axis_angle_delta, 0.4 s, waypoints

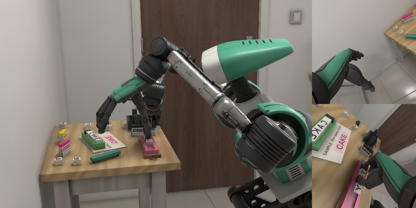R 486 -116 37, 0 -1 -100, 10 -99 1, 19, tips 15 23 124, 15 71 126, 6 43 73, -10 41 64, -22 40 58. L 547 281 200, 0 1 -100, -100 1 0, 96, tips 15 12 123, 21 -106 124, 4 -106 125, -13 -107 122, -28 -104 102. Camera 508 1273 501, -4 -97 -24, -100 5 -3

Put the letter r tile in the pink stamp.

right position: 2.8 1.8 1.9; rotation: 0.00 0.01 1.00 13.2; gripper: 2.0; thumb: 0.0 0.0 0.0; index: 0.0 0.1 -0.1; middle: 0.0 0.0 0.1; ring: 0.0 -0.1 0.2; little: 0.1 0.0 0.1
left position: 0.0 0.0 0.0
